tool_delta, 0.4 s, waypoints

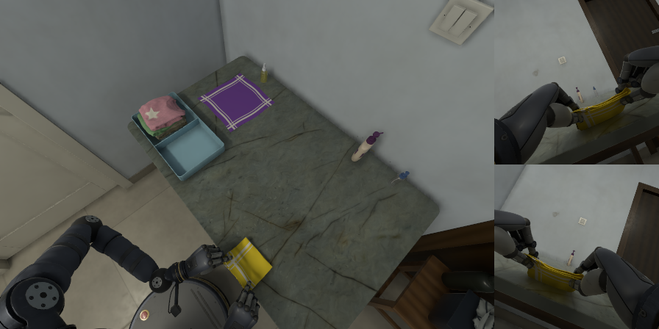R -13 820 -39, 32 54 78, 44 -81 38, 0, tips 15 38 125, 17 53 126, 7 45 63, -10 42 56, -22 42 51. L -82 820 43, 82 53 20, -44 82 -38, 0, tips 13 -39 126, 16 -55 126, 6 -45 63, -10 -43 56, -22 -42 51. Base. Camera 876, -2 90 44, 100 2 0

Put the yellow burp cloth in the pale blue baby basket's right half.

R503630491550501521501t502520492i503479491m500500500r500500500l500500500 L504371492450501479500t503484495i502514495m500500499r500500500l500500500 B500500500
